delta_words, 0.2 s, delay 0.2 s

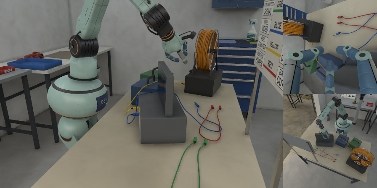R 182 193 1000, 50 69 52, -53 72 -45, 32, tips 0 -23 147, 21 12 147, -21 12 147. Base. Camera 493, 0 34 94, 100 0 0

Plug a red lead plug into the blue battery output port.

R right 69 down 67 away 20 tipnear 1 ccw 10 open 1t500500500i500501500m500499500 B500500500
